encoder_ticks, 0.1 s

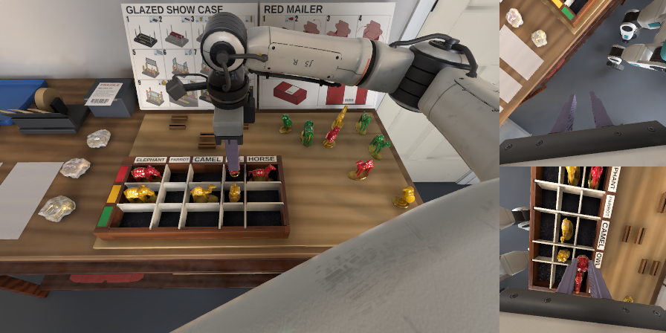R joints 76 35 -76 101 -100 98 -1, 457 -141 103, 0 1 -100, 91 -41 0, 25. L joints 85 83 -61 121 103 -111 159, 329 381 241, 0 0 -100, -88 -47 0, 32. Torso joints 337. Base. Head -25 53. Camera 137 -32 518, 55 -26 -80, -42 -91 0
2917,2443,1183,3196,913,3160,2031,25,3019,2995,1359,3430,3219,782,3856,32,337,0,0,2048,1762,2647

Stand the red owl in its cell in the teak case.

2917,2443,1183,3194,912,3160,2029,0,3019,2995,1359,3430,3219,782,3856,32,337,0,0,2048,1764,2647
